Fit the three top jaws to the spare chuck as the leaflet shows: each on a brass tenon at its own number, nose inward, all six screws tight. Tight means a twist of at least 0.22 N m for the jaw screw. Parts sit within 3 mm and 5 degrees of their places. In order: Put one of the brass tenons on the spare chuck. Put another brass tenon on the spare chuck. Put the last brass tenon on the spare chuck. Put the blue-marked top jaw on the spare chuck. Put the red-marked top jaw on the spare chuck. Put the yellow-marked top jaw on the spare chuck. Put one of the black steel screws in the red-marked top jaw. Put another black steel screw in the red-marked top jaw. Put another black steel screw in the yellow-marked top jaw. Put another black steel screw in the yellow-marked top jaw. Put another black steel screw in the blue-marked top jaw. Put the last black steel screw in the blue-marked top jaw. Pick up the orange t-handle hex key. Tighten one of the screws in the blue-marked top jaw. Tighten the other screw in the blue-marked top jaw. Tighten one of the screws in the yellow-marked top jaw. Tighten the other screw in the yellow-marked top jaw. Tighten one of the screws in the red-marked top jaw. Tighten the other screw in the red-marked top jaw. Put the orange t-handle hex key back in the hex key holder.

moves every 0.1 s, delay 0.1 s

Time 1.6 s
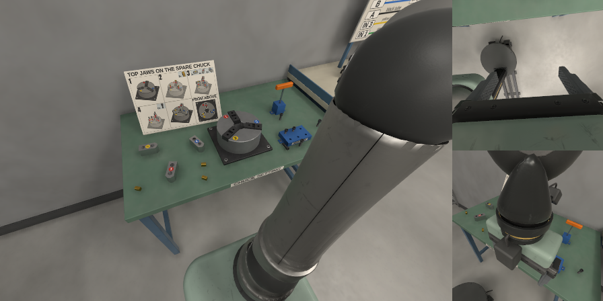C551 R594603355500600500593500536110e540523285

hold
R496500502
R490499504
R480498508500499500500
R469497513
R458497517500499500500
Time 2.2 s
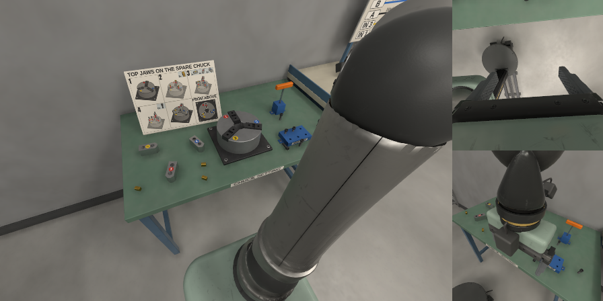C551 R587603357500600500593500536110e539523285

R451497520500498500500
R448496522
R448496522500499500500
R447496522500498500500
R447496522500498501500
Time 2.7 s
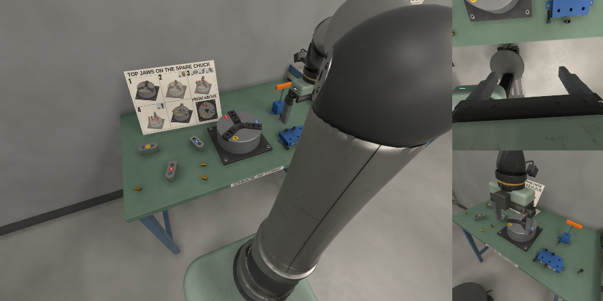C551 R557600370501600500592499539110e534522285

R447496522500498501500
R448496522
R451496521500498500500
R456496519
R467497514
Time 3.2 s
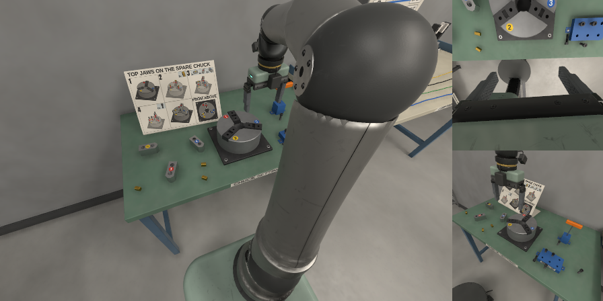C551 R531598381501600500591500542110e532523291

R479499509501499501500
R489500504
hold
R499500501500500500500
hold
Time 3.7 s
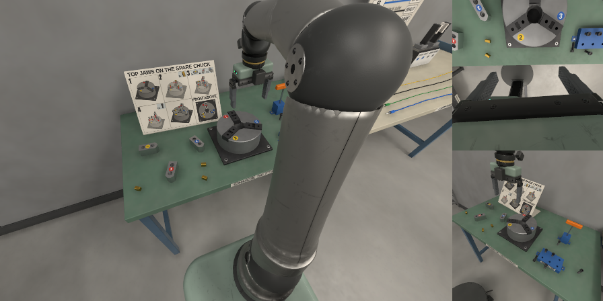C551 R523598384500600500590500543110e531524295

hold
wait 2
R498497499500498500500
R493498498500495500496
R482510495500488500500
R471526492500480500465
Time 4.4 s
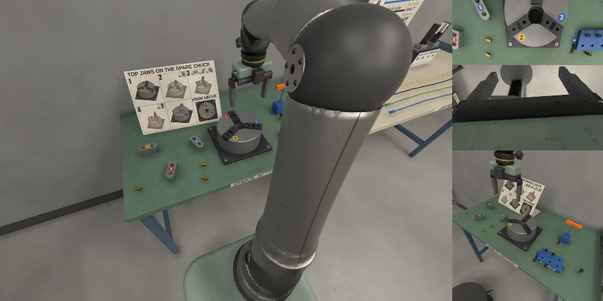C551 R522597384500600500589500546109e531524295

R464539490500474500500
R461547489500470500466
R462551489500468500500
R463552489500468500489
R464553489500470500500
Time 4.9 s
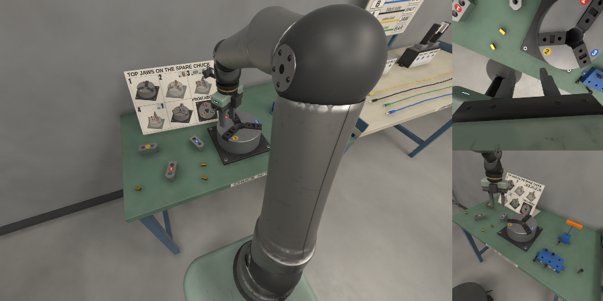C551 R503619378500600500555500583043e528525299

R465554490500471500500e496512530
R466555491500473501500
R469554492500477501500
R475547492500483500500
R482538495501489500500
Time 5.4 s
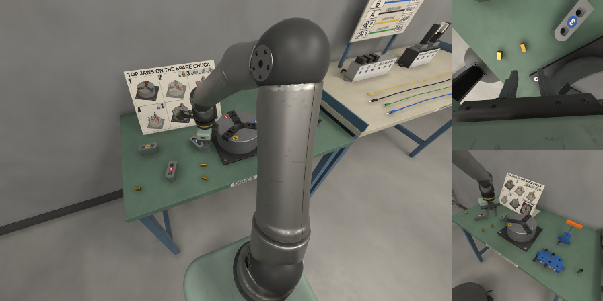C551 R484649373500600499505501600034e524533316

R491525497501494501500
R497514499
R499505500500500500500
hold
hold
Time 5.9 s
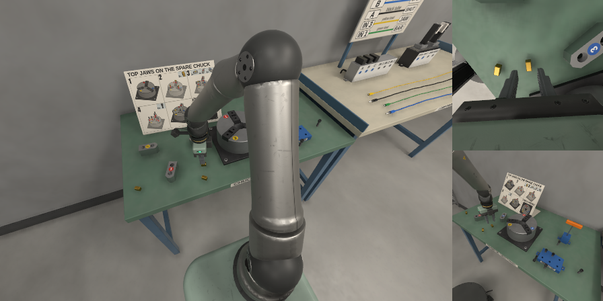C551 R478662371500600500494500600034e520538324

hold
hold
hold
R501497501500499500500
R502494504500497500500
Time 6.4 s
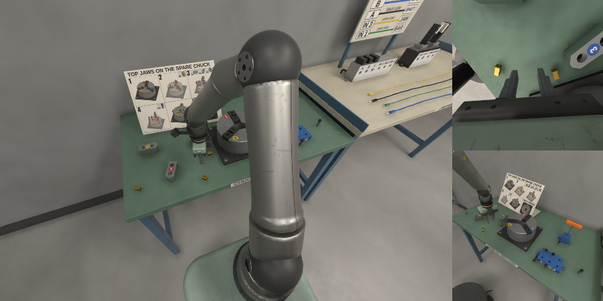C551 R478662372500600500494500600034e520538324

R506492515500491500500
R509493525500485500500
R511500529500483500500
R510506527500484500500
R506508517500489500500
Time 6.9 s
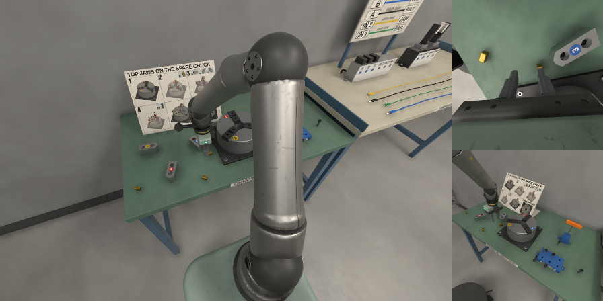C551 R482659381500600500475500597034e524540328

R502506507
R500503502501499500500
hold
hold
hold
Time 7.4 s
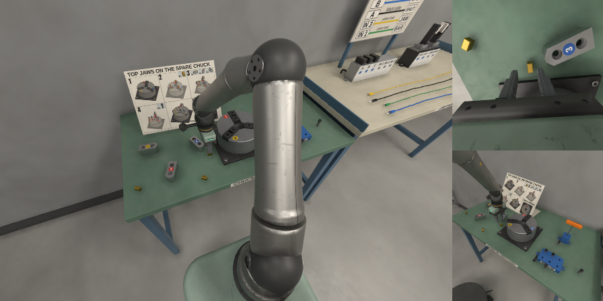C551 R484662386500600500465500594034e526544332

R501502501
R501505503500499500500
R501508504
R502510504
R501515502
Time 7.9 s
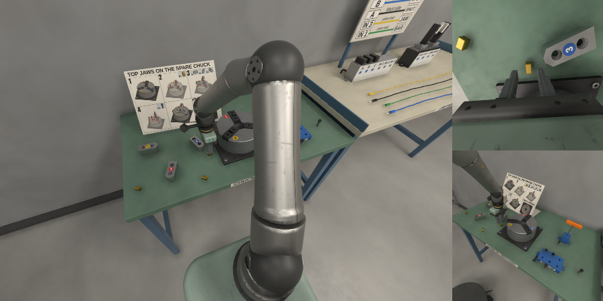C551 R484664387500600500464500593034e526545333

R500520500
R500516500
R500509500
hold
R500501500
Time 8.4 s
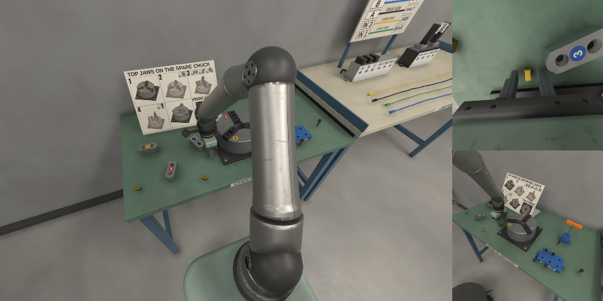C551 R484672387500600500464500593034e525549337

R501500500500500500466
hold
hold
hold
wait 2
R500496500
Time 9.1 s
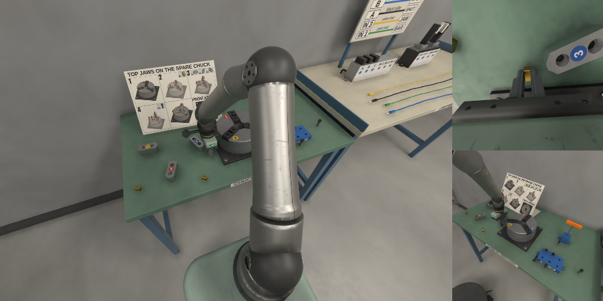C551 R484672387500600500464500593011e525549337

R500491500
R501481501
R503469502500503500500
R509455504499510500500
R515446507499518500500
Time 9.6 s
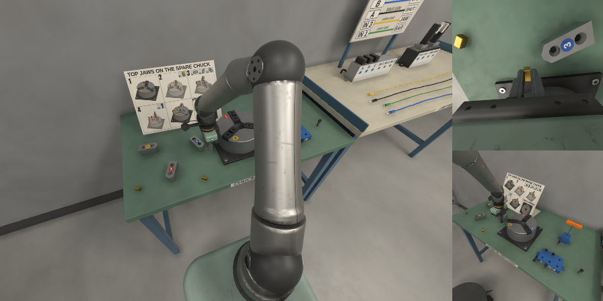C551 R486661388500600500468500595011e526545333

R524450512500530500500
R531461515500541500500
R535476517500546500500
R534490517500545500500
R528504514499535500500
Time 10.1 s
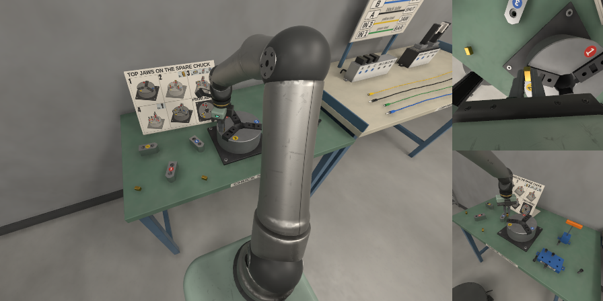C551 R503639396500600500543500590011e530536322

R521512511500524500500
R511512506500513499500
R504508501
R501504500
hold
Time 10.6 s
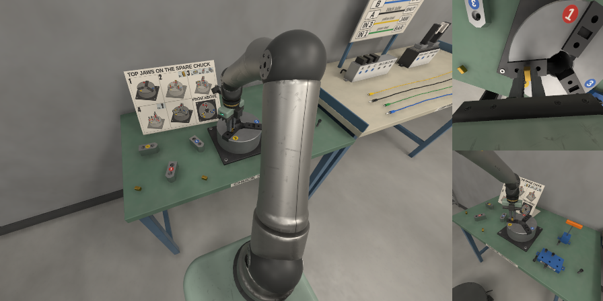C551 R509644399500600499563500578011e530538325

hold
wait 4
R499502500
R499503500
R500504500
R500505500
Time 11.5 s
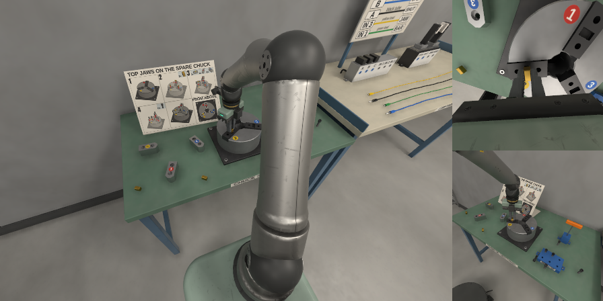C551 R508645399500600500562500578011e530539326

R500506500
R500506500
hold
R500501500501500500500
hold
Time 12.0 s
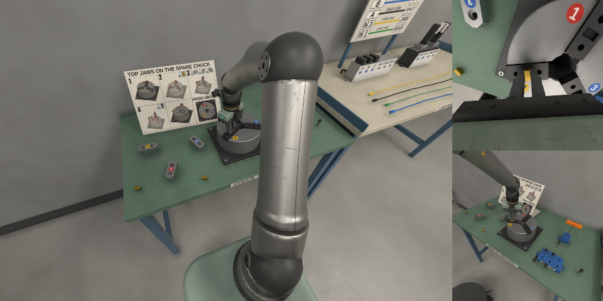C551 R508648399500600500562500578011e530540327

hold
R500500500500500500516
hold
hold
hold
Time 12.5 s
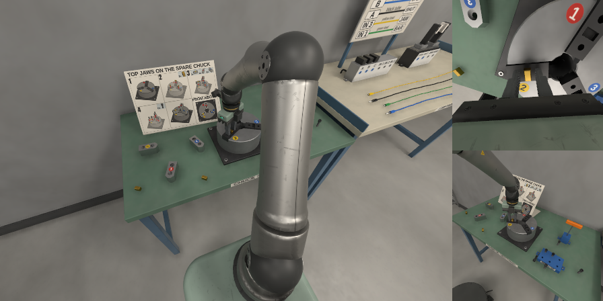C551 R508648399500600500562499578027e530539326

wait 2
R500497500
R499492499
R495486492500498500500
R489484483500497500503
R479491467499494500500
R471502452499490500504
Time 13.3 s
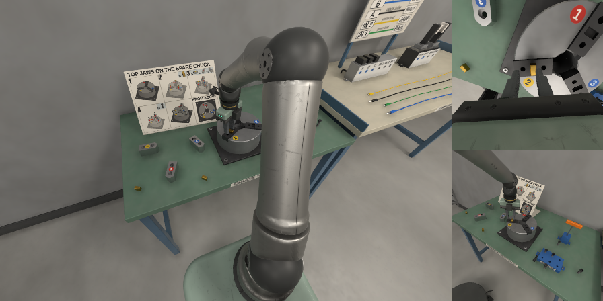C551 R506642395500600501561499580030e529536322

R467512446500489500500
R468518447500489500500
R469523449500489500500
R470527451499490500500
R476528461499492501500
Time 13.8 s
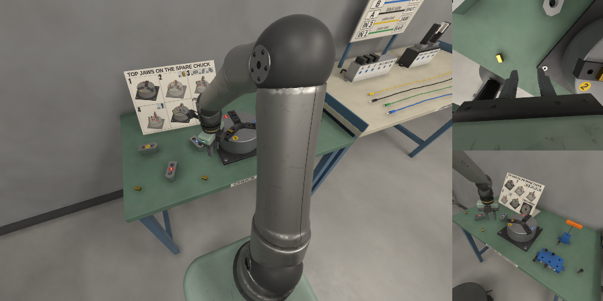C551 R487651365500600501542499591034e522530309

R483526472500495501500e492505509
R491519485500497500500
R496512494
hold
R500501500
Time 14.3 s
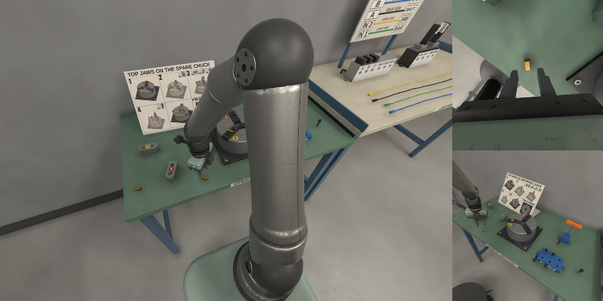C551 R481662354500600500535500594034e519532313

hold
hold
R500507500500499500500
R500514501
R500519501500499500500
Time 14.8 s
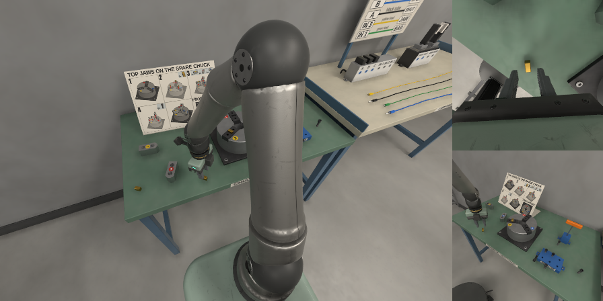C551 R481664354500600500534500594034e518532314

R500520500
R500515500
R501509500
hold
hold
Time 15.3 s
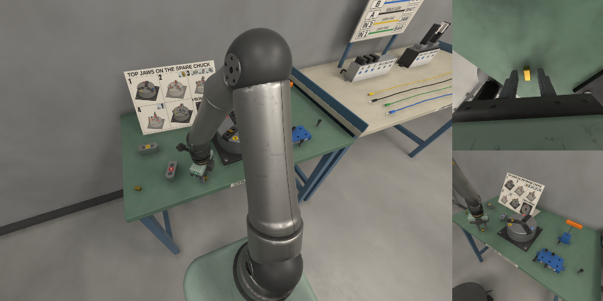C551 R481672355500600500534500594034e515536320

R499500500500500500466
hold
R500500500
hold
hold
hold
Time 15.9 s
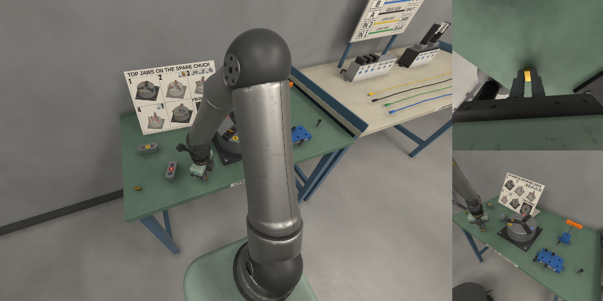C551 R481672354500600500534500594011e515536320

R500495500
R501488501
R503474507500498500500
R506461515500497500500
R512456527500494500500
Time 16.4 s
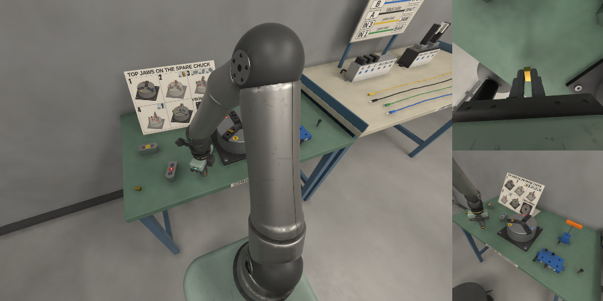C551 R482663357500600500532500595011e518534317

R517458540500490500500
R521465549499487500500
R524472553499485500500
R525478556500483500500
R525483558501482500500
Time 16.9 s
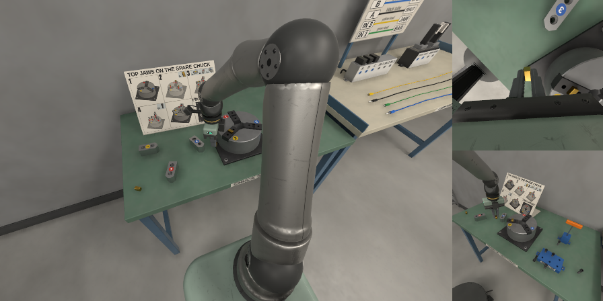C551 R493643381500600499509501600011e528532315

R525488559501482500500
R526493559501482500500
R526497560501482500500
R526502558501483500500
R522509549501487500500
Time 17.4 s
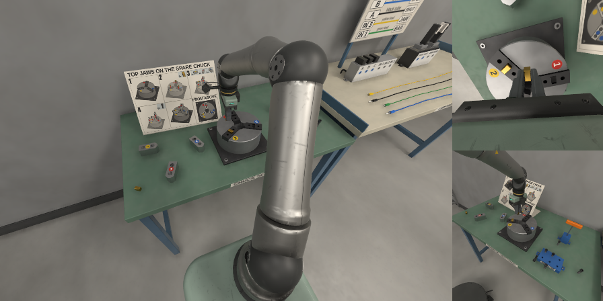C551 R507638414500600500475500597011e536545333

R516513537501491500500
R508513521501495499500
R502510508
R500505501
R500502500500500500500
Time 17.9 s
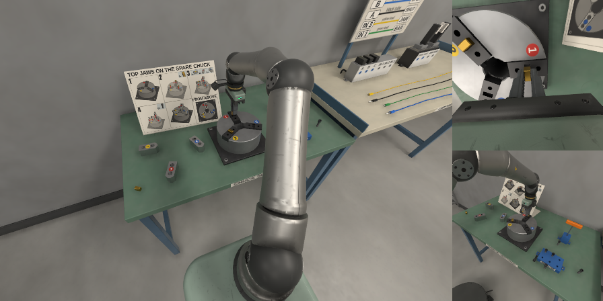C551 R513644428500600500464500593011e538558345

hold
hold
R499501500
R499502500
R499504500500501501500
R499506499
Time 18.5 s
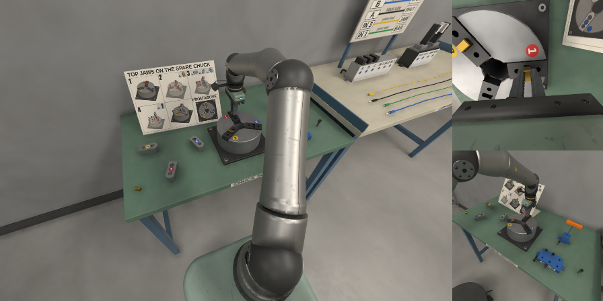C551 R513645428500600500464500593011e538558345

R500506499
R500506500
hold
hold
hold
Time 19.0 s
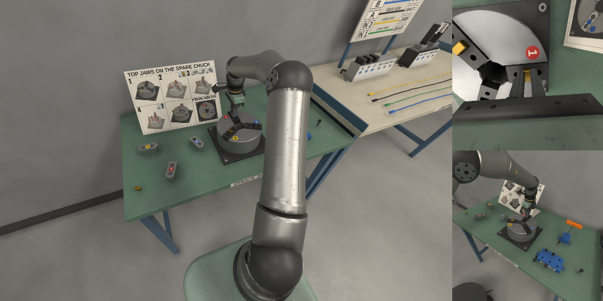C551 R513648427499600500464500593011e538559346

R500500500500500500516
hold
hold
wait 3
R500496500
R498492499
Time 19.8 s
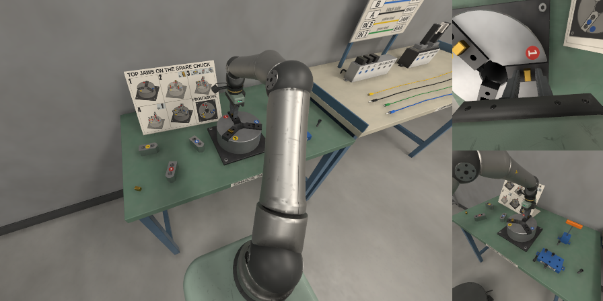C551 R513648427499600500464500593027e538559346

R491487492500501500500
R481486483500502500500
R466488471500504500500
R455494462499506500500
R451499458499507500500
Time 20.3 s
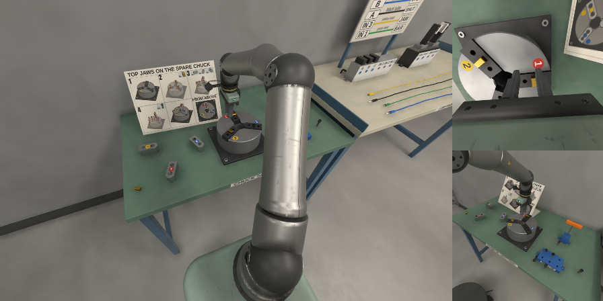C551 R504642420499600500468500595027e535552340

R452502457500508500503
R451504457500508500500e481486483
R451505457500508500504
R451506458500508500500
R451506457499508500500
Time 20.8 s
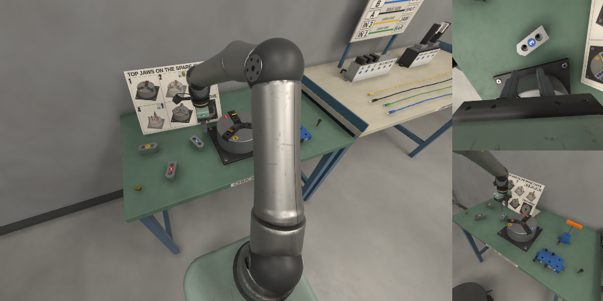C551 R477643396500600500482500598032e523543330

R452508458499508500500
R452509458500509500500
R451509457500509500500
R451510458500508500503
R452512459500507500500
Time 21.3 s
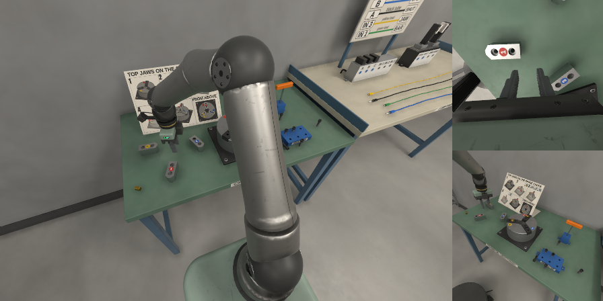C551 R447648370500600500500500600033e505540323

R452513458500507500500
R452515458500507500500
R454517460499507501500
R461517466499506501500
R470517473500504500500
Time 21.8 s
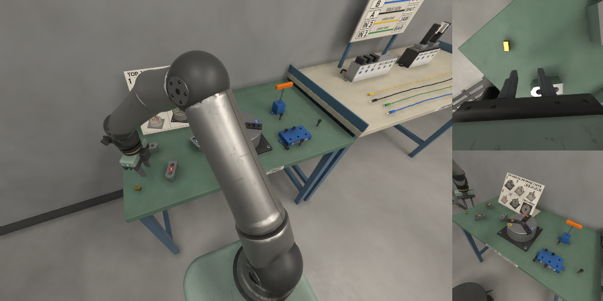C551 R424655350500600500512500599035e491544320

R482514484500502500500
R492509494
R498504499
hold
hold
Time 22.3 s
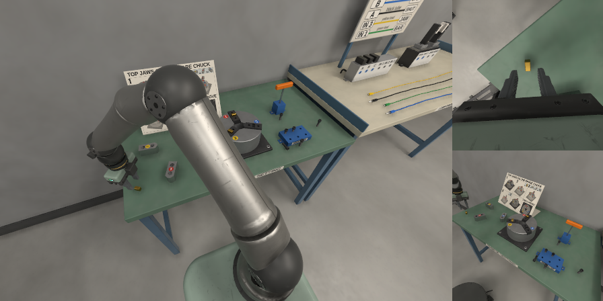C551 R414661342500600500517500599035e483548319

hold
R501507500500502500500
R501514500500503500500
R501519500
R501520501
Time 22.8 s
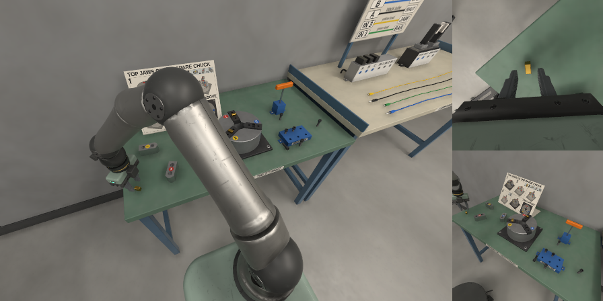C551 R415667342500600500519500598035e481551320

R500516501
R500509500
R500504500
R500501500
hold
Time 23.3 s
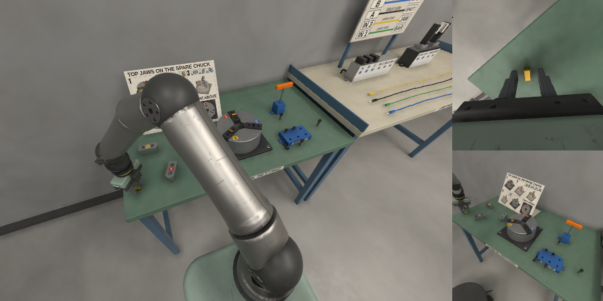C551 R415672342500600500519500598035e479553321

R500500500500500500465
R500500500
hold
hold
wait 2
R500496500
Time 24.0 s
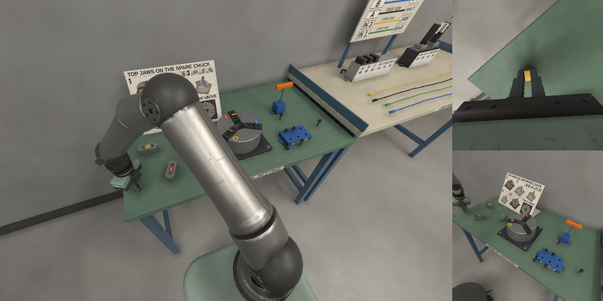C551 R415672342500600500519500598011e479553321

R502492501500501500500
R512486506500503500500
R523481513500507500500
R537476521500511500500
R547475527500515500500
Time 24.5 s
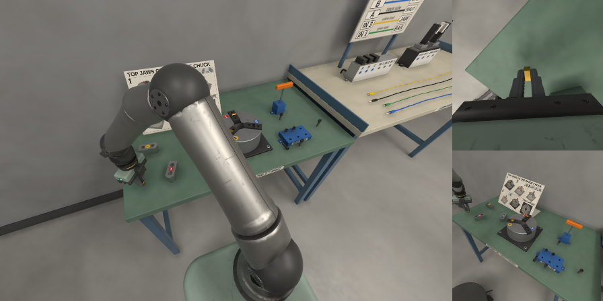C551 R425663347500600500529500596011e488546319

R553476530500518500500
R554479530500519500500
R554481530500520499500e533485496
R554481530500521499500e530487496
R555482531500521500500e526489494
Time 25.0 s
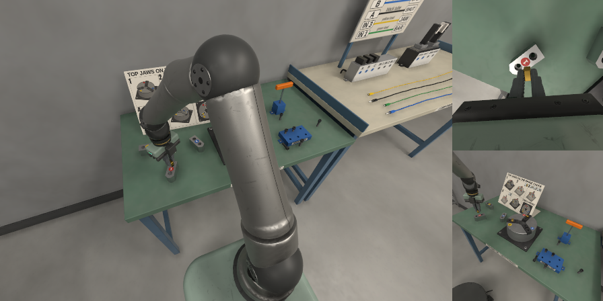C551 R454651364500600500562500579011e507536316

R555483531500522500500
R555485531499522500500
R556486531500523499500
R556487532500523499500
R555487532500522500500
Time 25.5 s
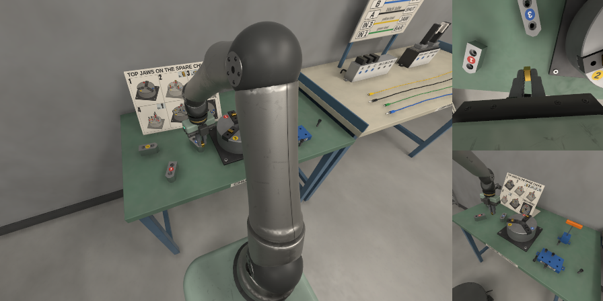C551 R482644380500600500587500549011e516533314

R556489532500522500500
R556490531500522500500
R556492532500521499500
R556495532500520499500
R556499531500519500500
